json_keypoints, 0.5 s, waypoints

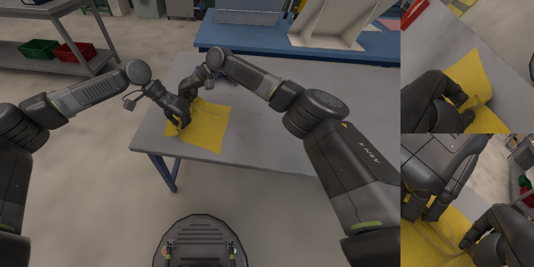R 609 49 36, 0 3 -100, 17 99 3, 0, tips 6 52 119, 18 47 123, 3 61 127, -12 48 122, -28 51 110. L 490 79 34, 0 -2 -100, 23 97 -2, 0, tips 14 -43 122, 18 -57 125, 4 -55 124, -13 -52 122, -28 -53 109. Base. Head 0 46. Camera 149 1 464, 58 0 -82, 0 -100 0
{"right": {"points": [608.7, 45.2, 156.3, 607.6, 39.1, 36.0, 610.9, 58.8, 36.6], "thumb": [6.2, 51.5, 118.7], "index": [17.9, 46.9, 122.6], "middle": [2.6, 60.6, 127.5], "ring": [-12.4, 48.3, 121.9], "little": [-28.0, 51.3, 109.5]}, "left": {"points": [490.5, 82.3, 153.9, 492.2, 89.1, 33.7, 487.7, 69.6, 34.2], "thumb": [14.5, -42.7, 122.3], "index": [17.9, -56.5, 124.8], "middle": [4.3, -55.0, 124.2], "ring": [-12.6, -51.6, 121.9], "little": [-27.8, -53.5, 109.0]}, "base": [0.0, 0.0, 0.000], "head": [-0.001, 0.800]}

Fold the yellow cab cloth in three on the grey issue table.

{"right": {"points": [609.7, 34.9, 192.9, 608.3, 25.9, 72.8, 611.7, 45.7, 73.0], "thumb": [19.3, 72.5, 107.0], "index": [19.7, 36.2, 117.2], "middle": [4.4, 45.2, 120.3], "ring": [-12.4, 48.5, 122.0]}, "left": {"points": [470.7, 64.7, 194.4, 472.0, 73.7, 74.3, 468.5, 54.0, 74.4], "thumb": [19.4, -72.7, 106.3], "index": [19.9, -37.6, 116.9], "middle": [4.2, -46.1, 120.4], "ring": [-12.5, -51.2, 121.9], "little": [-27.8, -53.2, 109.0]}, "base": [0.0, 0.1, 0.000]}
